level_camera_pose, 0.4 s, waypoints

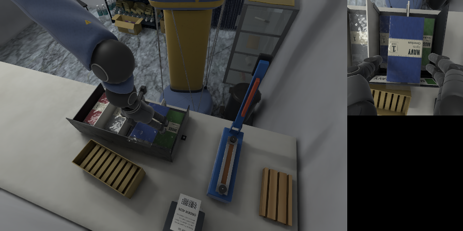R -132 598 352, 6 97 23, 94 2 -33, 114, tips 0 -69 177, 15 67 178, -15 67 178. Base. Camera 756, -4 84 54, 100 5 0
R467650338506597523594502467114t500500500i500500500m500500500 B500500500

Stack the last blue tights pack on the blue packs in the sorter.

R475653358495599490594501467115i500501500
